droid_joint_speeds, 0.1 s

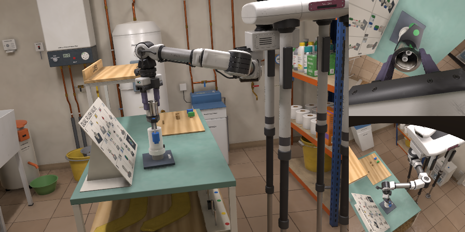R joints -80 102 78 98 76 100 16, 678 247 250, 0 0 -100, -60 -80 0, 55. Torso joints 678. Base. Camera 484 1547 572, 8 -96 -28, -99 -5 -10

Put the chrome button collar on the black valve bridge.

[0.05, -0.08, -0.06, -0.01, 0.11, 0.12, 2.02, 0.54, 0.001, 0.000, 0.000, 0.00]
